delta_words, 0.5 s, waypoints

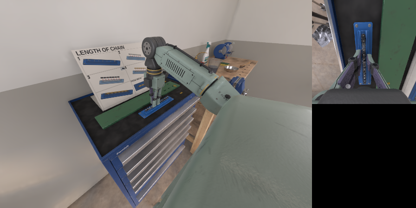R -9 311 431, -1 100 -1, -68 0 73, 15. Base. Head -49 37. Camera 354, 0 60 80, 100 0 0

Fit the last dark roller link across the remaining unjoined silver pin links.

R up 21 tipright 1 B500500500 E500500
